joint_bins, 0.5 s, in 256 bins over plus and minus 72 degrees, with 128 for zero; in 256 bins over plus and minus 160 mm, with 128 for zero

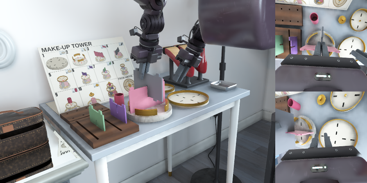R joints 84 49 -108 119 -43 -20 -41, 437 -71 106, 28 38 -88, 23 -92 -32, 20. L joints 105 26 -118 117 -67 -17 3, 450 93 148, 33 3 -94, 9 -100 -1, 4. Torso joints 736. Base. Camera -330 567 389, 82 -47 -32, -51 -86 -6

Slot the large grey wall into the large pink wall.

128 128 128 128 128 128 128 46 126 127 127 126 129 126 127 0 128 128 128 128
